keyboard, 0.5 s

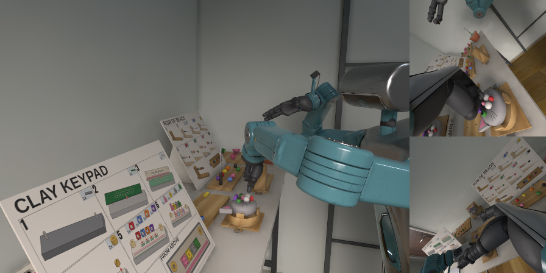R 256 96 1011, -55 11 -83, -75 39 54, 96, tips 15 -12 123, 21 106 124, 4 106 125. L 128 309 846, -16 98 12, -10 10 -99, 0, tips 21 -44 80, 17 -48 124, 6 -44 74. Camera 408, 0 18 98, 100 0 0

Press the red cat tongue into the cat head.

L> d6 f9 s8 index 0 -1 0
